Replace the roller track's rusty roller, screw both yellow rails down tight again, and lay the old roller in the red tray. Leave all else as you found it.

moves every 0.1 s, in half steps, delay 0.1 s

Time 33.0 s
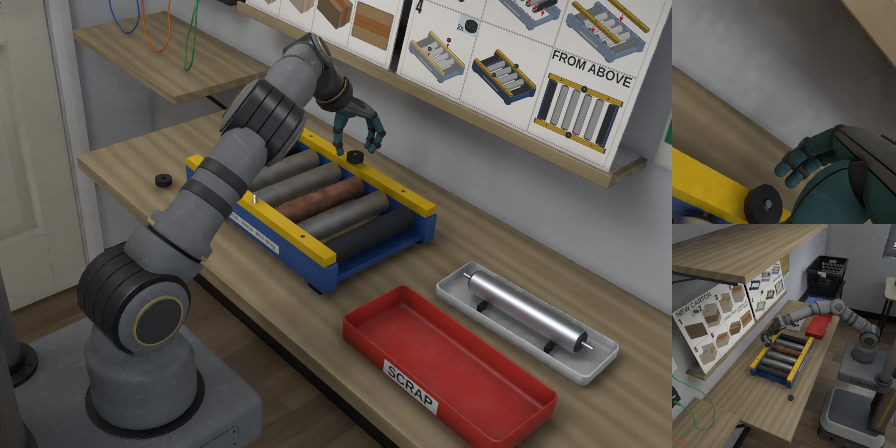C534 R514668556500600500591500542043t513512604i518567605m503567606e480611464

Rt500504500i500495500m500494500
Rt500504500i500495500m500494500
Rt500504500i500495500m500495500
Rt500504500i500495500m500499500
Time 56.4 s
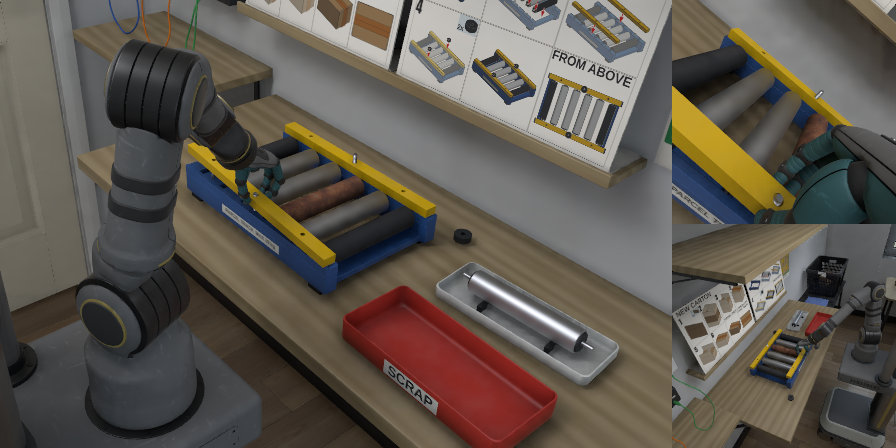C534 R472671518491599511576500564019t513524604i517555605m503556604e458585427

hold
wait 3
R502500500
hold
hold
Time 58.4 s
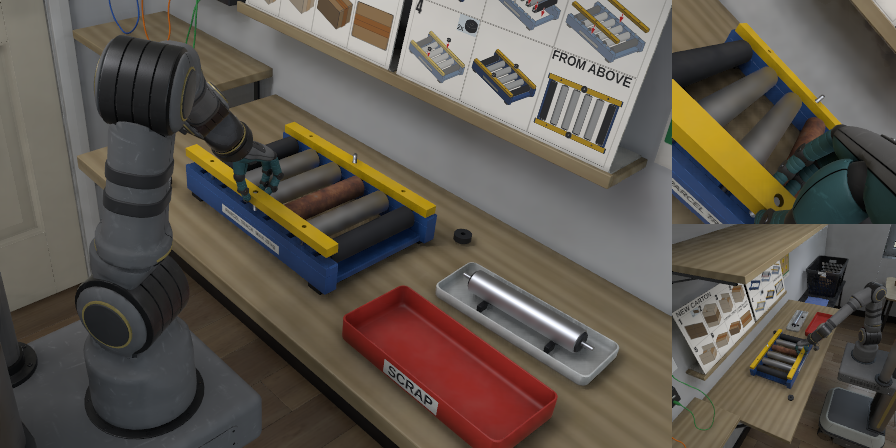C534 R472669518498600503575500566019t512524604i517555605m503556604e456585428

R431490442496500496500
R429536440496500494500
R448584457
R473612477
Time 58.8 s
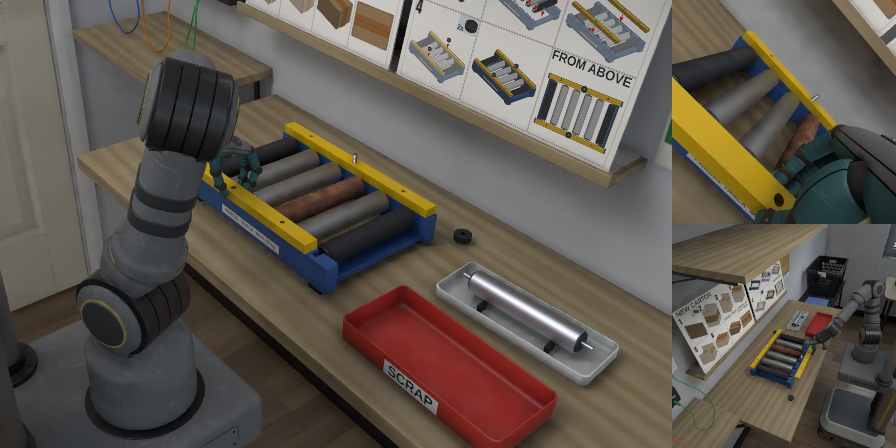C534 R462665510499600501575500566019t512524604i517555605m503556604e465587421

R493612490
R502594496
R502566498
R502544500
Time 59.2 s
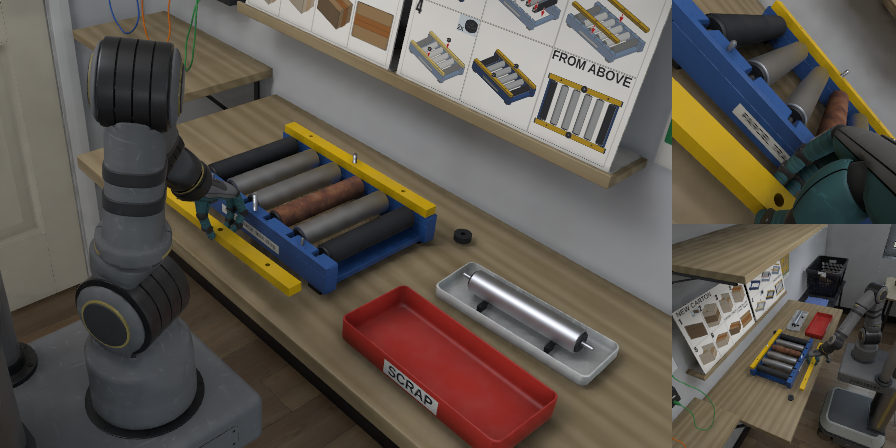C534 R459684507501600500575500566019t512524604i517555605m503556604e449584430

R502524500
hold
hold
hold
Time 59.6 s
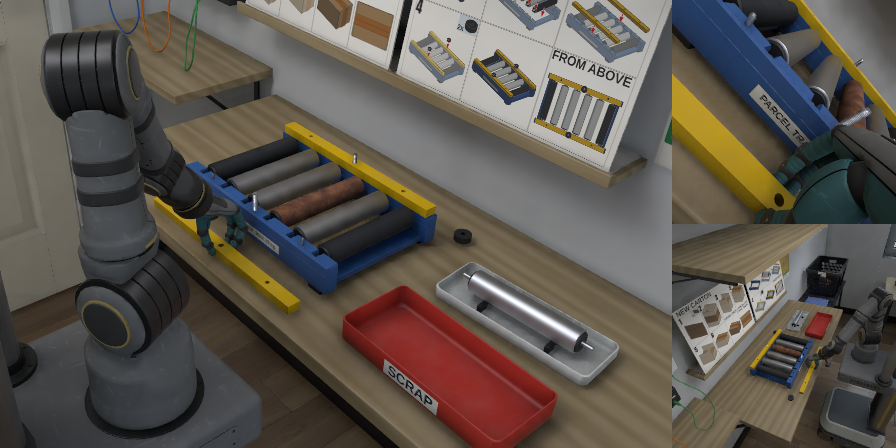C534 R459690507500600500575500566019t512524604i517555605m503556604e439585435

Rt501512496i500491498m500497499
Rt500504499i500497499m500499500
Rt500499500i500501500m500501500
Rt500499500i500501500m500501500
R502496500t500498500i500502500m500502500
R502492500t500498500i500502500m500503500
R502474500t500493500i500506500m500506500
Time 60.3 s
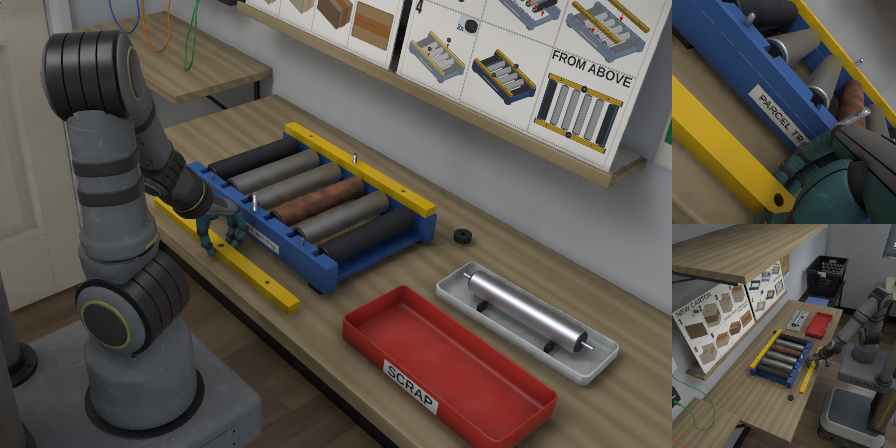C534 R459690507500600500575500566024t512522604i517557605m503558605e439585435

R502454500t500489500i500511500m500511500
R502424500t500485500i500514500m500514500e613498448
R504404502m501510500e619508440
R517390511
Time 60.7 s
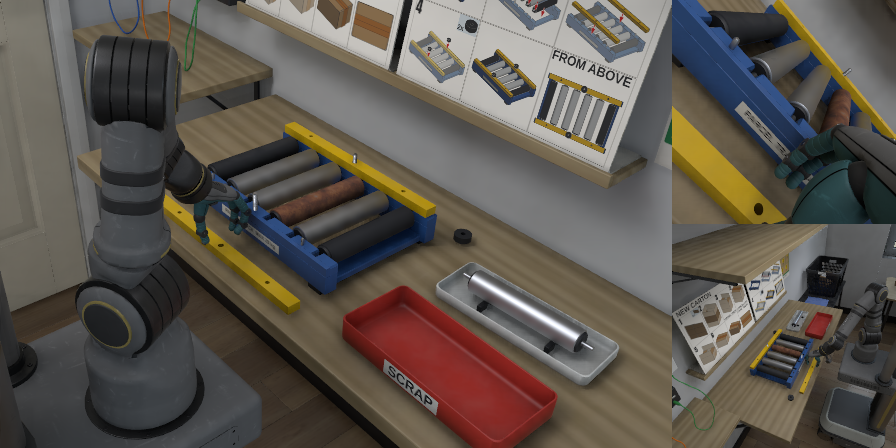C534 R459681507500600500575500566047t512510605i517569605m503570605e451584430

R531394524t501497500i501502500
R554424545498500500500
R573460562
R571486562
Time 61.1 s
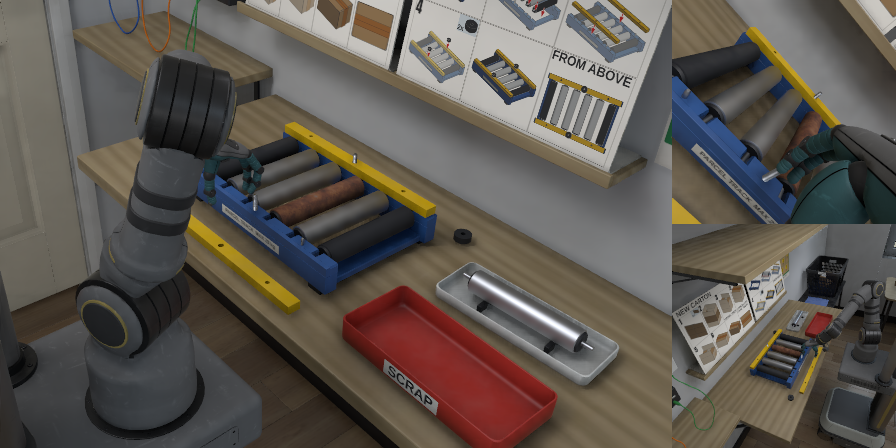C534 R466664514500600499575501566055t513505605i518573605m504573605e463586424

R561496551
R546504536498500502500e394490546
R542498536502500500500e361498552
R548492543e369508563
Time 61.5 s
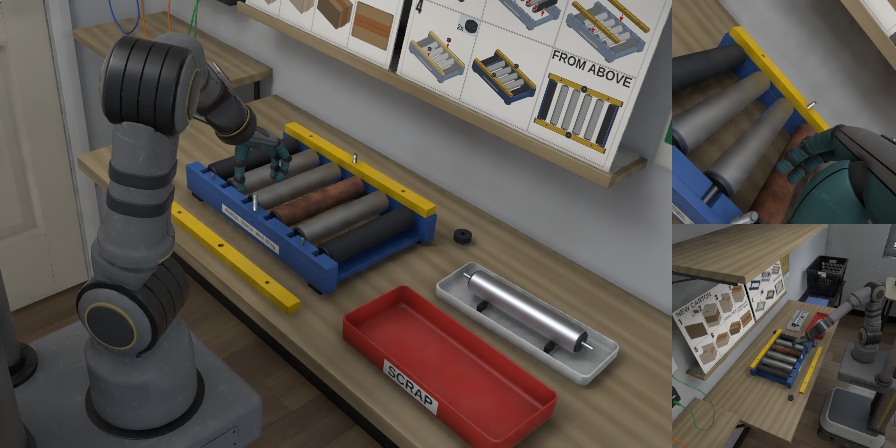C534 R475665520499600498575503566055t513505605i518573605m504573605e455584430

R565492559e410522583
R582502570
R592506577
R596506581
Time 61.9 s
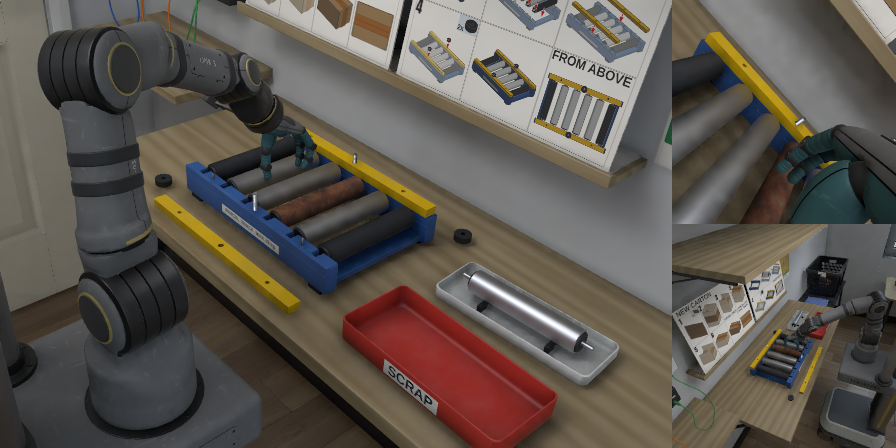C534 R488664532500600499576500566055t513505605i518573605m504573605e436589448

R598504581
R596504581e531560600
R592502579e531570596
R584502574e531576588
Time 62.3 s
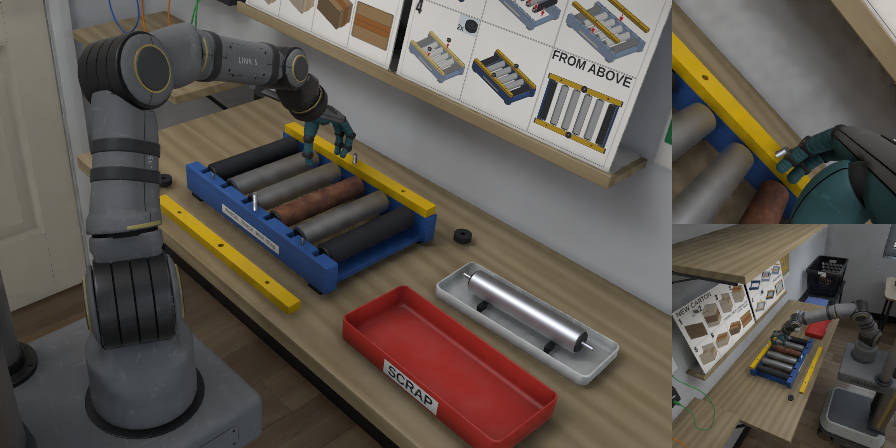C534 R502665544500600499576501565055t513505605i518573605m504573605e441595461

R567500560e532568568
R550500541e525552547
R527498523
hold
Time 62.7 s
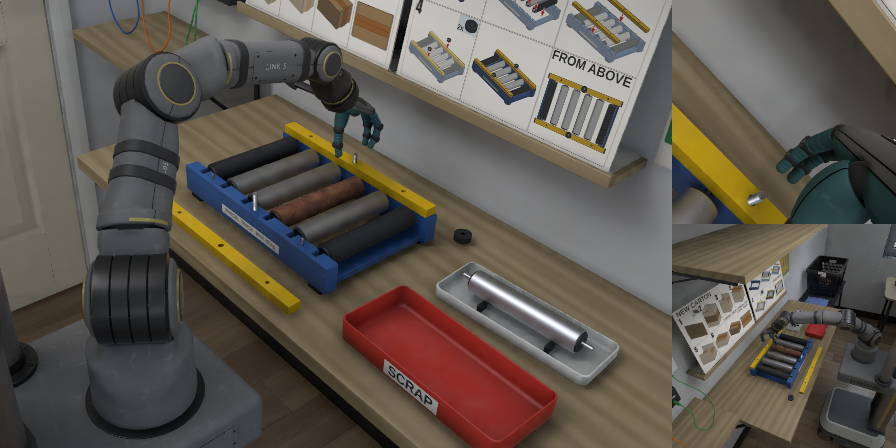C534 R514665554500600499575501566055t513505605i518573605m504573605e446608474

hold
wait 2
R500498500
R500500500t500504500i500497500m500497501
R500508500t500505500i500495500m500495501
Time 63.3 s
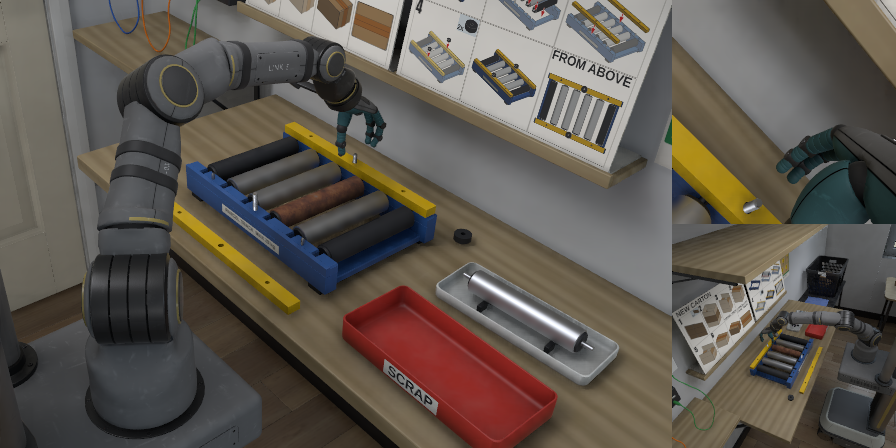C534 R514665555500600500575500566055t513505605i518573605m504573605e447609475

R500518500t500505500m500495500
R498526502t500505500i500495500m500495500
R498528502t500504500i500495500m500495500
R498528502t500504500i500495500m500495500
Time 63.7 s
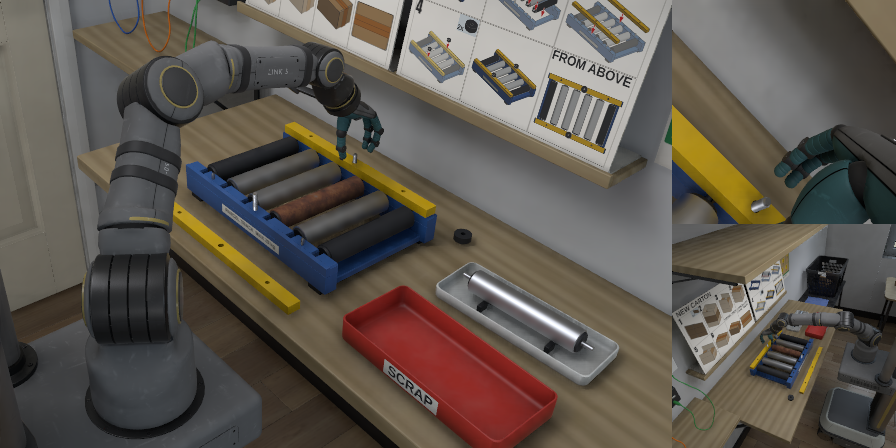C534 R514668555500600500575500566044t513511605i518567605m504567605e447610476

R500528500t500504500i500495500m500495500
R500528500t500504500i500495500m500495500
R500524498t500504500i500495500m500495500
R500516498t500504500i500495500m500495500
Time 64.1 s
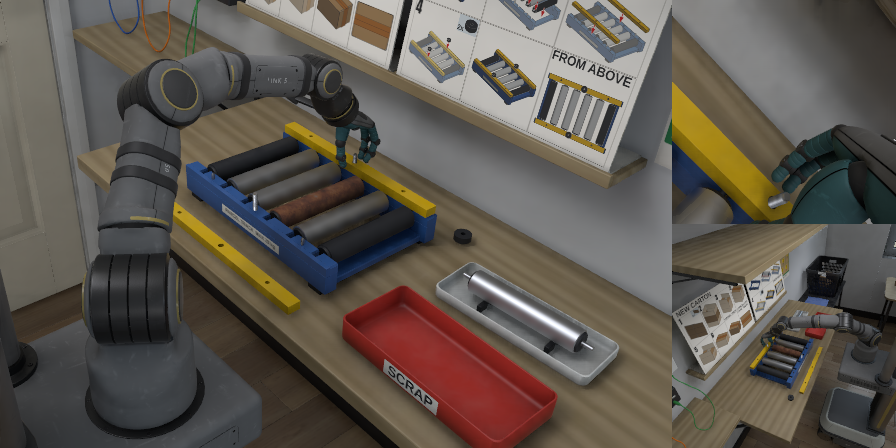C534 R514673556500600500575500566033t513515605i518561605m504561605e446611477

Rt500504500i500494500m500495500
Rt499504500i500494500m500495500
R502500500t499505500i500499500m499500500
Rt500505500
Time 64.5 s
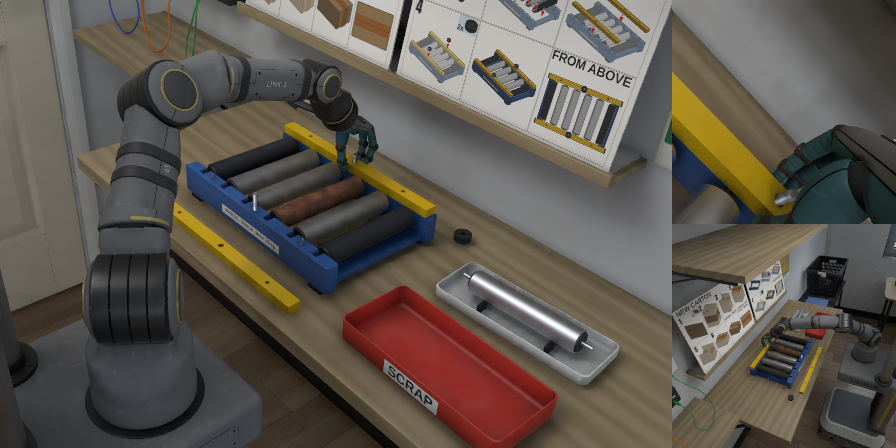C534 R513675556500600500575500566024t513519605i518556606m504557606e446612477

R500500498500502500500t500505500
Rt500505500
R502498498500500500500t500504499i500495499m501497499
Rt501510497i499490497m501494498
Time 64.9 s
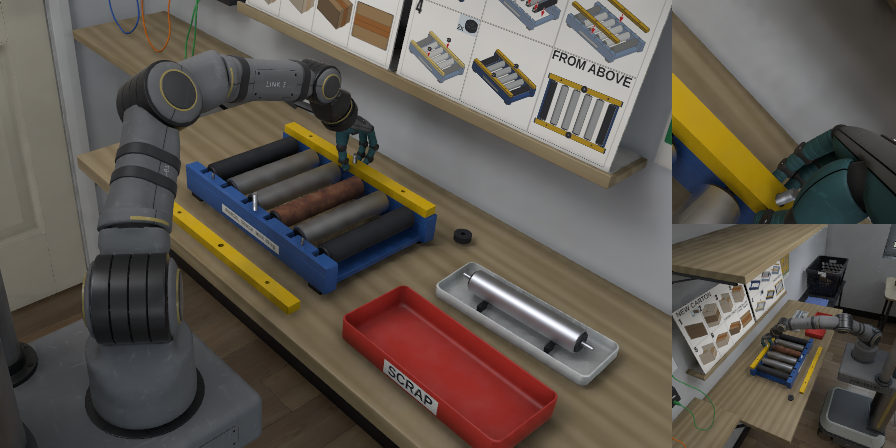C534 R513675556500600500576500565022t512523605i518557606m503558606e446612478

Rt502516495i499486496m501492498
Rt502517494
Ri499487496m500494498
R502496500
R502492500
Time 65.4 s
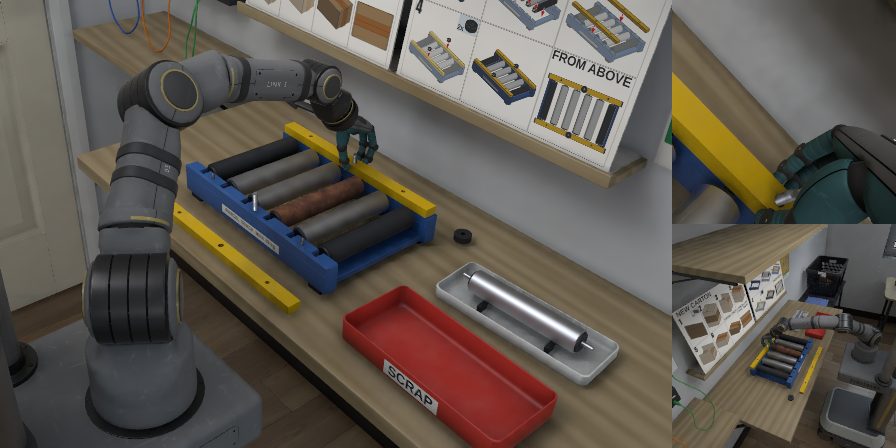C534 R514675556500600500575500566019t513524604i518555605m504556605e446612478

R502488500
R502484500
R502482500
R502482500
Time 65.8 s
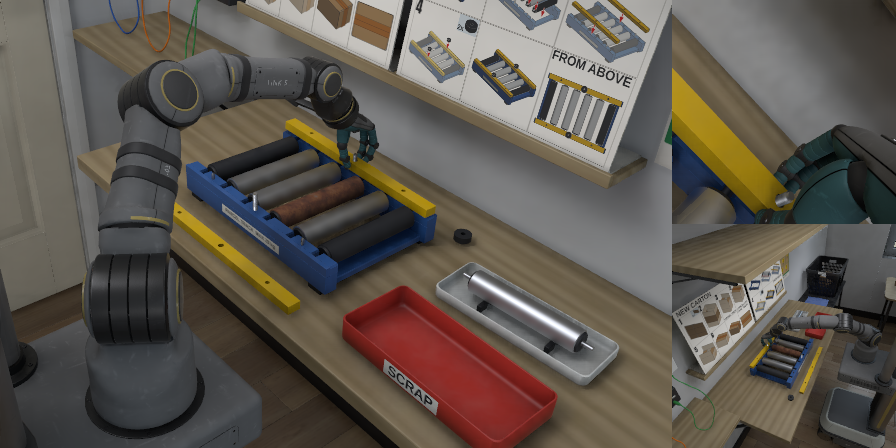C534 R514673556500600500575500566019t513524604i517555605m504556605e446612477

R502486498
hold
R502496498
hold
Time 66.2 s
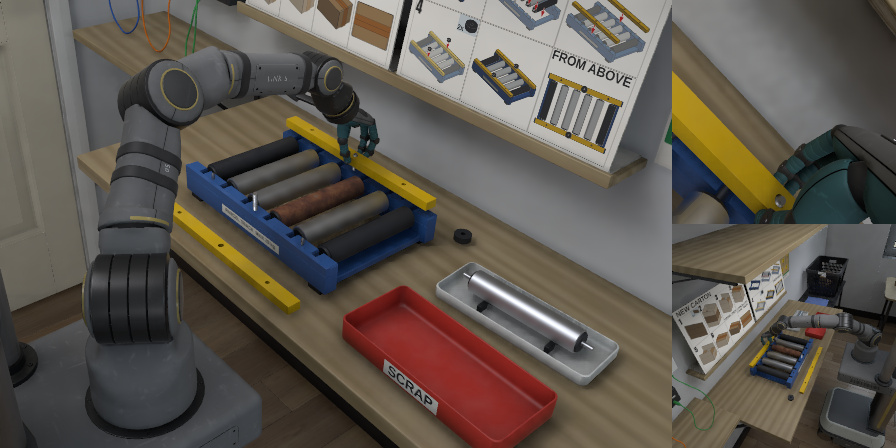C534 R514671556500600500575500566019t513524604i517555605m504556605e446611477

hold
hold
Re512490493
Re519484487
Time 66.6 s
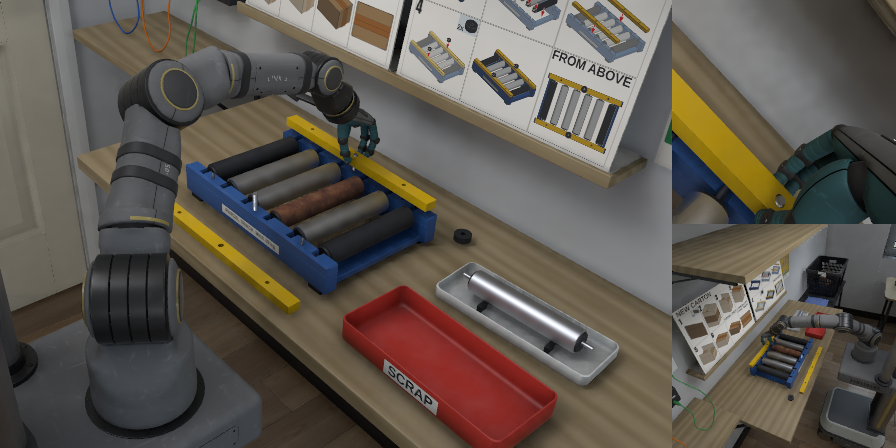C534 R514671556500600500576500566019t513524604i517555605m504556605e447611477

Re525480485
R502488498e525480483
R502466498e519480483
R491448490
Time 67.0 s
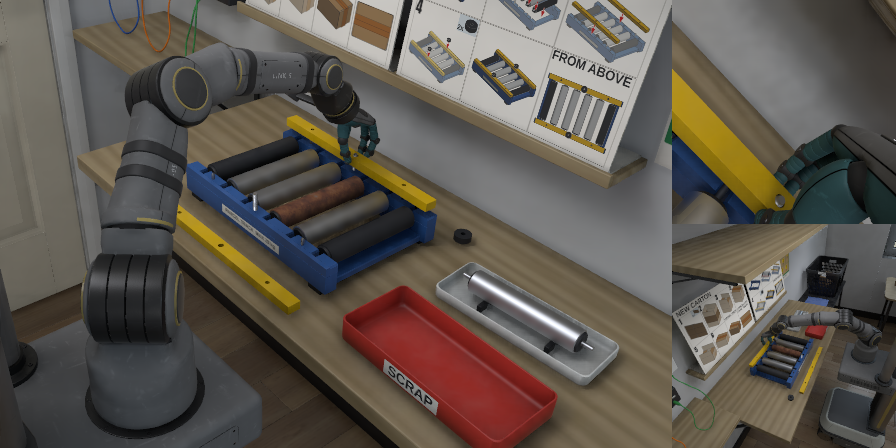C534 R514671556500600500576500566019t513524604i517555605m504556605e451608474

R471438474
R445444451
R422462430
R409482417
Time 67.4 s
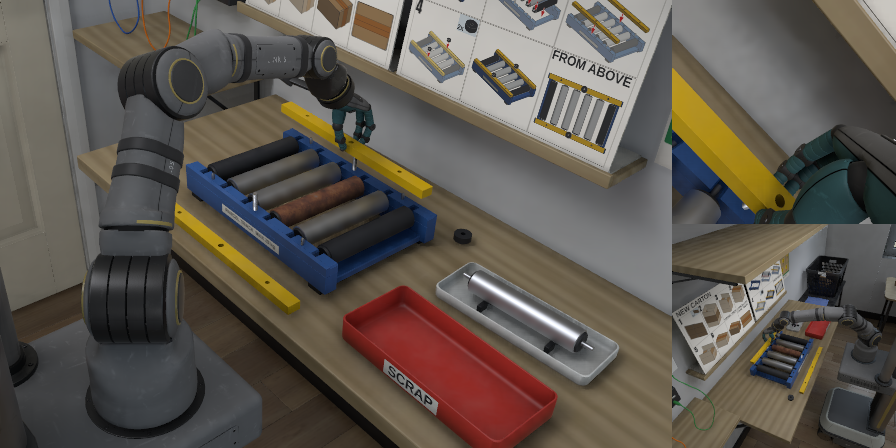C534 R510662552500600500575500566019t513524604i517555605m504556605e448602469

R403496411e449438403
R401500411e460444394
R401500411e476452389
R405500415e500458388
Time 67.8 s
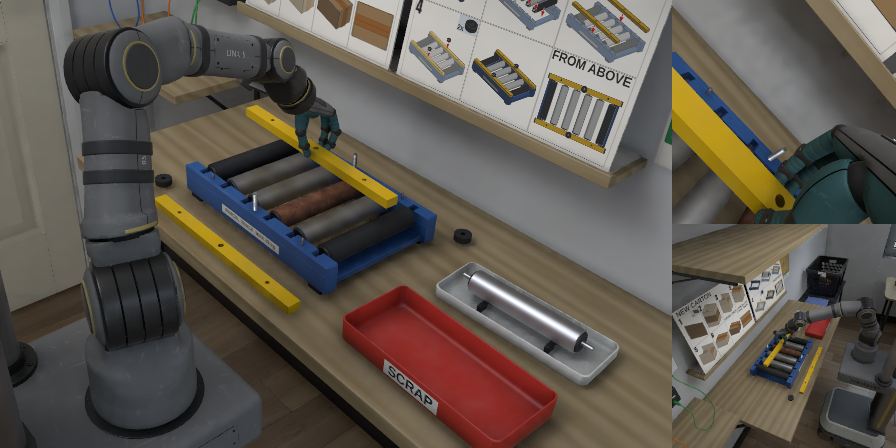C534 R491660536500600501575499566019t513524604i517555605m504556605e437589449

R416500422e542464392
R428504432e607474400
R430508436e650492412
R422504430e652508422
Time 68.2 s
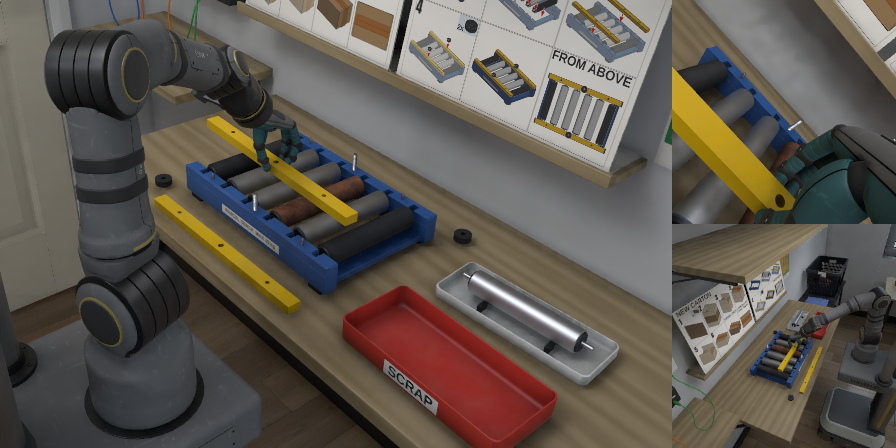C534 R478660525500600500575500566019t513524604i517555605m504556605e443584434

R416504424e613516434
R416518424e564514453
R430548436500500500500e517506479
R456584458e464492510
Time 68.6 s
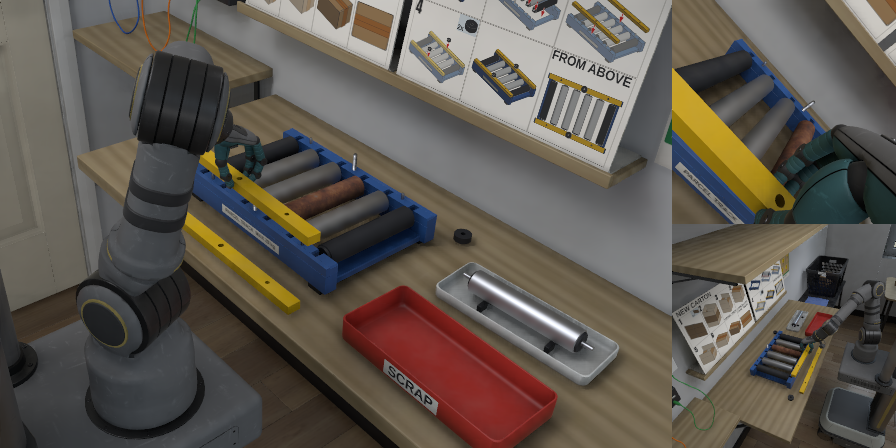C534 R462663511500600501575500566019t513524604i517555605m504556605e465586422

R479602479
R494598492
R500578498t501517495i501488496
R504554498
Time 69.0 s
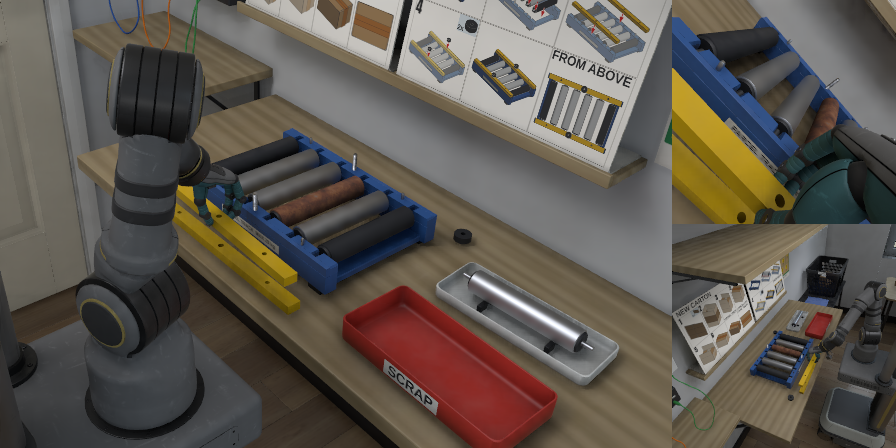C534 R458677508500600500575500566019t513524604i517555605m504556605e455584426

R504534498
hold
R502506500
hold
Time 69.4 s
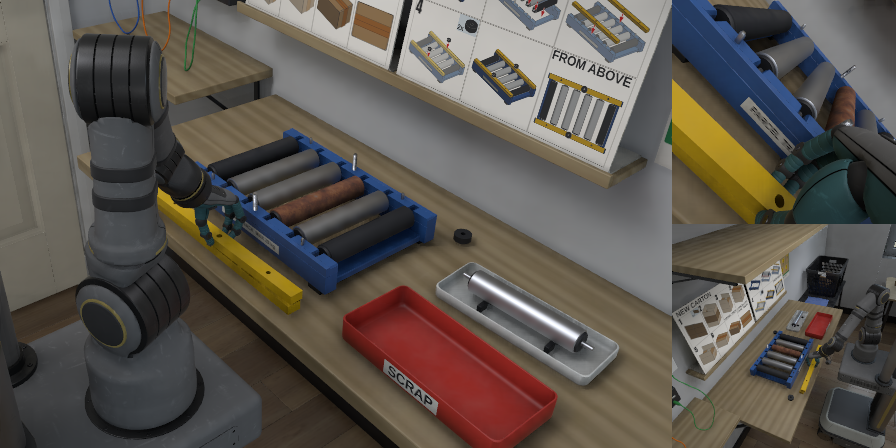C534 R458685507500600500575500566019t512523604i519554605m504556605e446584432

hold
hold
Rt501511497i499494498m500497499
Rt500502500i500499500m500499500
Rt500499500i500501500m500501500
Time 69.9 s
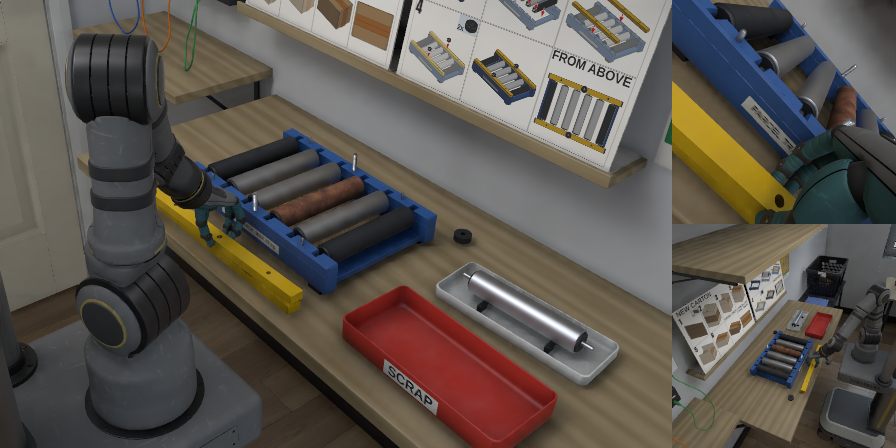C534 R458686507500600500575500566019t512523604i519555605m504556605e446584432

Rt500498500i500501500m500501500
R500496500t500498500i500502500m500502500
R500490500t500498500i500503500m500503500
R500472500t500493500i500507500m500507500
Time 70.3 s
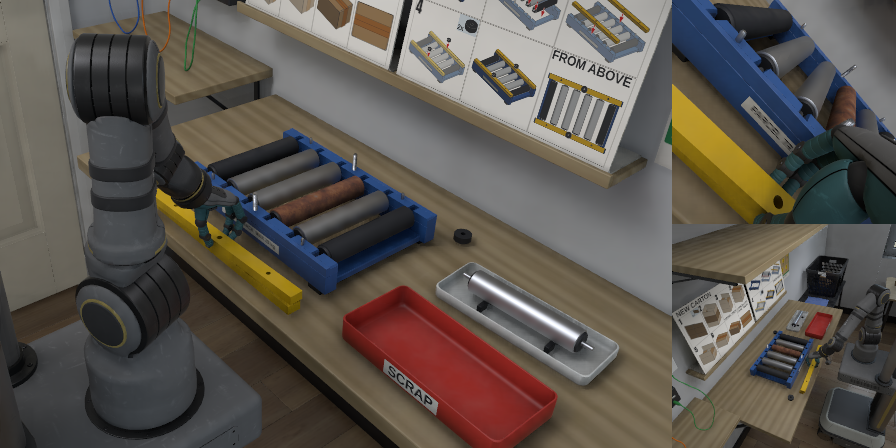C534 R458685508500600500575500566024t512521605i519557605m504558605e446584432

R504450500500498498500t501488500i499512500m500512500
R510434503500488494500t501484500i499516500m500516500
R516428507499476490500t501485500i499515500m500514500
R521436511499466486500
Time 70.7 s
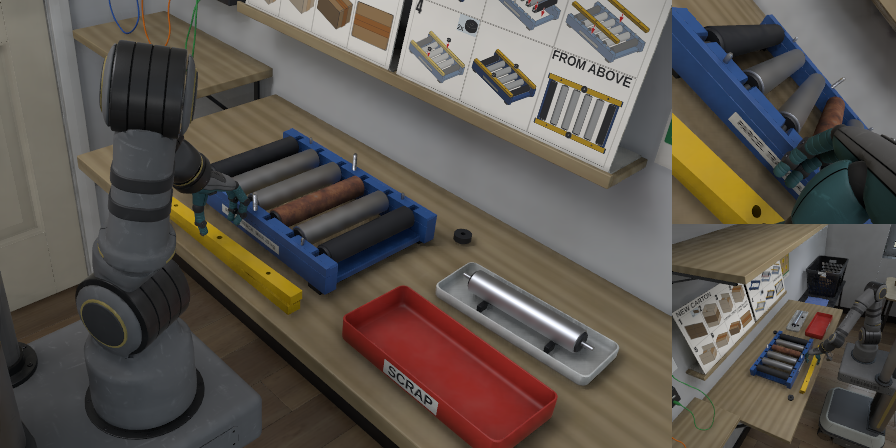C534 R459677508502600500573499568050t512508605i518570606m504571606e455584427

R523448513499458482500
R525458515499456480500
R525460515499454480500
R525462515499454480500
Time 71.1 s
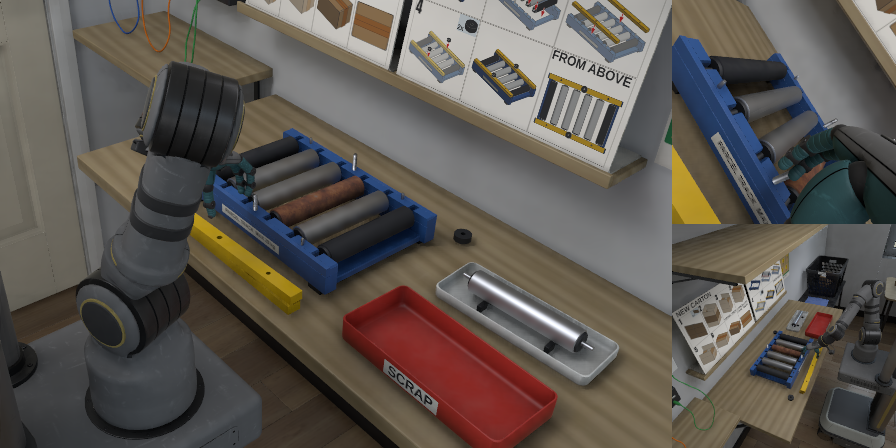C534 R463667510513599501551492586064t513501605i518577605m504577605e469588419

R525462515499454480500
R527468515499456480500
R531474516499456480500
R537488518499456482500e525516483
